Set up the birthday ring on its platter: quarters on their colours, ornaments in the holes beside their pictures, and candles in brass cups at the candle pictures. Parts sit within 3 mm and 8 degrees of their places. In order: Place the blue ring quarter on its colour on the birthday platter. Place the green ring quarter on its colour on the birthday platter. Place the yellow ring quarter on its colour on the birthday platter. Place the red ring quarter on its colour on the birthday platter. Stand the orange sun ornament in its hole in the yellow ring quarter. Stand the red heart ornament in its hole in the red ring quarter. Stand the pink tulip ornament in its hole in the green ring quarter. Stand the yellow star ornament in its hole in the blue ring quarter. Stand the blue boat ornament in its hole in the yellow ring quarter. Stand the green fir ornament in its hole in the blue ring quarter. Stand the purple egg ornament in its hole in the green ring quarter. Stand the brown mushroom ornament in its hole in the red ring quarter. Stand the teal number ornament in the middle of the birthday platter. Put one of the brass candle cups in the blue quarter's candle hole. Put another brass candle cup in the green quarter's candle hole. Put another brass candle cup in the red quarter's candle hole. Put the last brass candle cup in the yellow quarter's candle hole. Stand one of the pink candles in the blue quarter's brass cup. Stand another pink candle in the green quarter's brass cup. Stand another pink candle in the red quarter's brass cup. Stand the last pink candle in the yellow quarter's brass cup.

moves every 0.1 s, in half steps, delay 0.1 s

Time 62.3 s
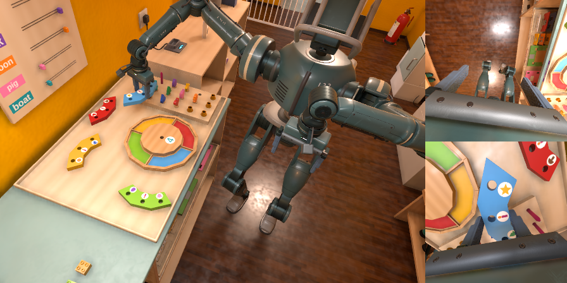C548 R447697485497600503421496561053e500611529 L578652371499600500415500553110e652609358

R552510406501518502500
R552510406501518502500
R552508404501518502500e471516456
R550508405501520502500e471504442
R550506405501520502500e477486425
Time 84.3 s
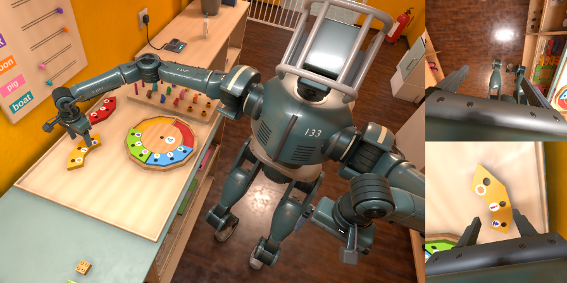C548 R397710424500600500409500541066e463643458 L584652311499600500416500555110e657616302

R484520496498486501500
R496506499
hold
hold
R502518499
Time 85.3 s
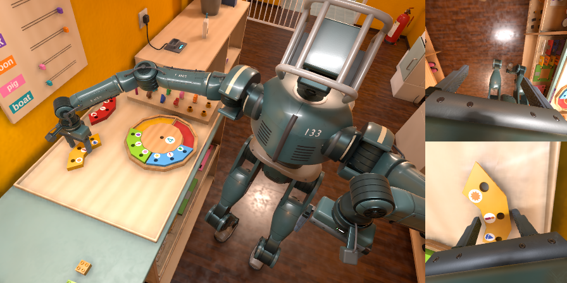C548 R395721423500600499405501532066e462647452 L584652311499600500416500555110e657616302

hold
hold
R500500500500500500460
R500500500500500500460
R500500500500500500460
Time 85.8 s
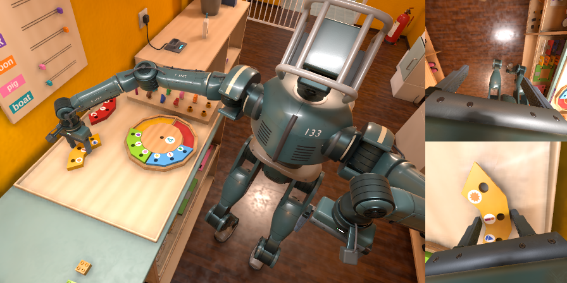C548 R395721423500600499406500533058e462647452 L584652311499600500416500555110e657616302

R500500500499500498460
R500500500499500498490
R500500500500500500490
R500500500500500500490
hold
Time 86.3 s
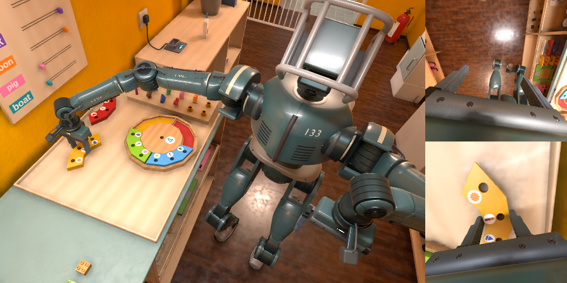C548 R395721423500600499406500533053e462647452 L584652311499600500416500555110e657616302

hold
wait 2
R501476502
R505452503
R518446512
R534454524500502500500
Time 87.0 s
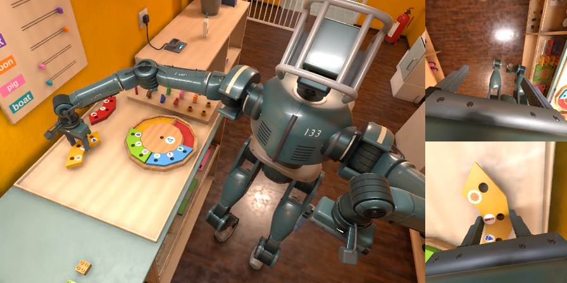C548 R395717423500600499406501533053e462645454 L584652311499600500416500555110e657616302

R553472539498516499500
R570486549497532497500
R581494558495536497500
R588494560495534497500e568502599
R591494564497532497500e573508589
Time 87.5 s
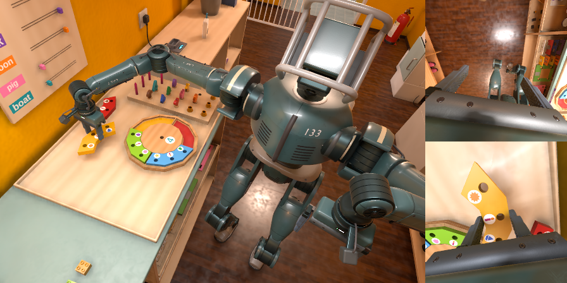C548 R410710434500600497413502550053e472643477 L584652311499600500416500555110e657616302

R591494564496532495500e578506584
R591496564496532495500e581502575
R591494566496532495500e588502569
R591494566496532495500e595502563
R591494566496532495500e599498555
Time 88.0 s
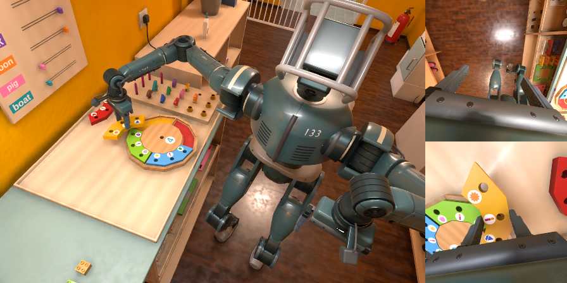C548 R435708452502600494432506573053e494644499 L584652311499600500416500555110e657616302

R591494564498530494500e600500544
R586496561498528494500
R565510546497522497500
R542522530499514496500
R518516514499508498500
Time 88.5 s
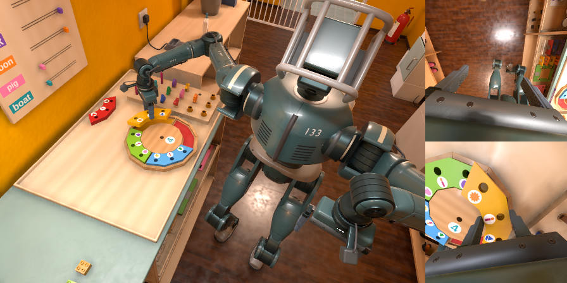C548 R457708467503599490454510588053e520643510 L584652311499600500416500555110e657615302

R505506505
hold
hold
R496506501501498498500
R494514502
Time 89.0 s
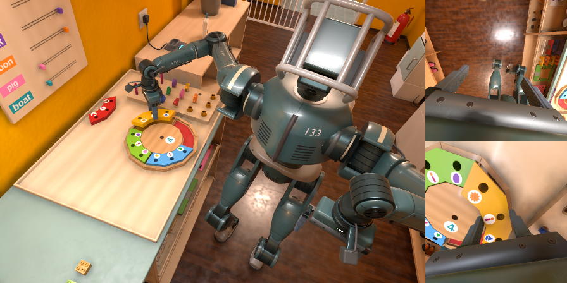C548 R460711469504599490457511590053e522643511 L584652311499600500416500555110e657615302

R496518501
R500518500
R503512495
R502506493e500508500
R503504495
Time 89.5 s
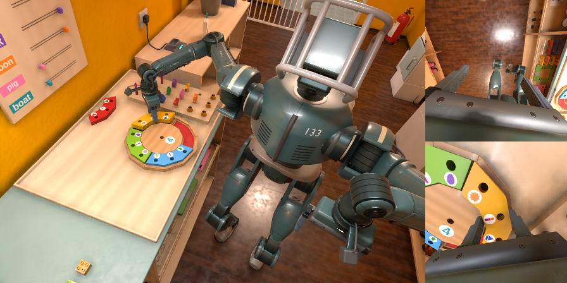C548 R459715469505599490456511589053e520644510 L584652311499600500416500555110e657615302

R502504499
R500504500
R500504500
R497504503
R497502505
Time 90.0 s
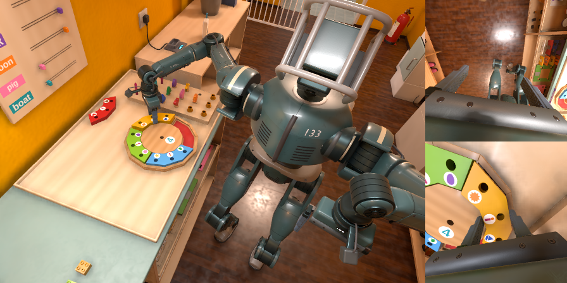C548 R460716468505599490456511589053e520645510 L584652311499600500416500555110e657616302

R497502505
R499504504
R499508502
R499508502
R499506502
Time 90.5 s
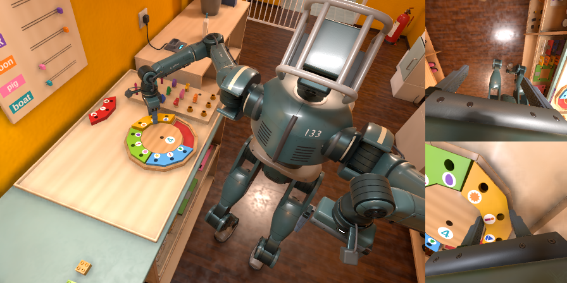C548 R459717469505599490457511589053e520645510 L584652311499600500416500555110e657616302

hold
hold
R499490504
R499476504501500498500
R499468504
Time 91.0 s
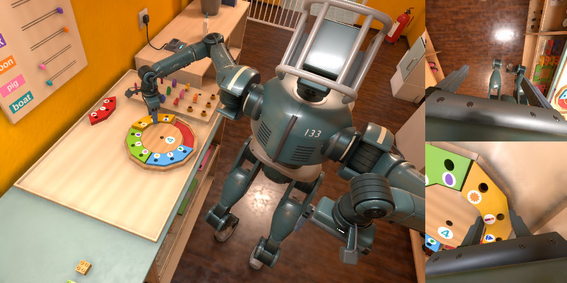C548 R459716469505599490457512589053e520645510 L584652311499600500416500555110e657616302

R499468502e504498501
R501480502
hold
hold
hold
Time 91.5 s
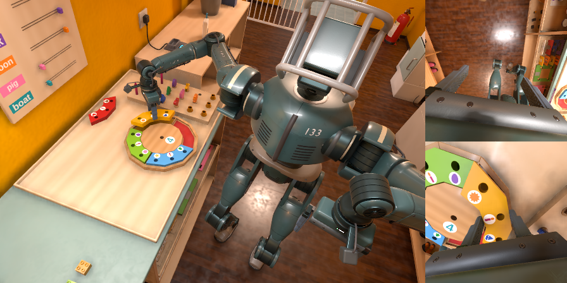C548 R459711469506599490457511589053e521644511 L584652311499600500416500555110e657615302

R499506498499502498500
R499510498
R500508500
R500504500
R500508500
R500514500
